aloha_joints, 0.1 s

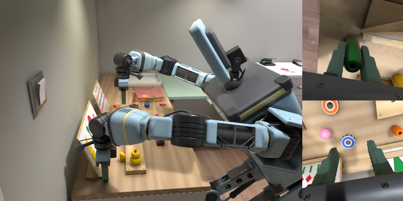R joints 142 40 -89 79 -81 103 -140, 600 -272 171, 0 -1 -100, -1 100 -1, 47. L joints 141 11 -121 55 -61 77 37, 672 136 40, 0 0 -100, 0 -100 0, 23. Torso joints 256. Base. Camera 589 878 647, -10 -92 -39, -99 10 2
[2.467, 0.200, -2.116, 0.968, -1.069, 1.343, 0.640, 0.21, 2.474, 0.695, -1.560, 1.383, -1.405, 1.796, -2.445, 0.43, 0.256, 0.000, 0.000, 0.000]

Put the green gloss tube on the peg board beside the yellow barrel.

[2.506, 0.201, -2.098, 0.958, -1.056, 1.392, 0.633, 0.10, 2.475, 0.695, -1.559, 1.384, -1.405, 1.796, -2.445, 0.43, 0.256, 0.000, 0.000, 0.000]
